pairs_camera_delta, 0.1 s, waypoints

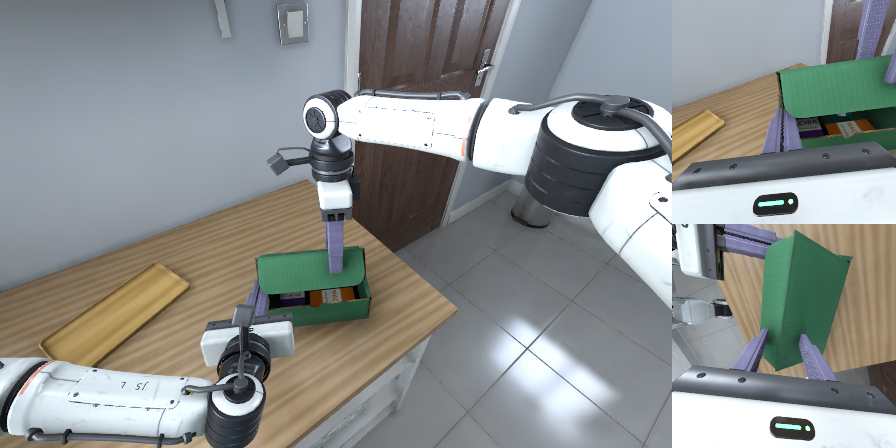R -4 58 567, 2 83 55, -12 -55 83, 59. L -147 126 582, -12 -35 93, 99 -9 9, 2. Base. Camera 1361, 0 -75 -66

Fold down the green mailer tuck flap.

R: position x=+0 y=+3 z=+9 rotation rx=+6.4 ry=-0.1 rz=+0.9 grip=-12 | L: position x=+1 y=+0 z=-1 rotation rx=-0.5 ry=+0.4 rz=-0.3 grip=-1 | base forward=+0 left=+0 turn_left=+0.0
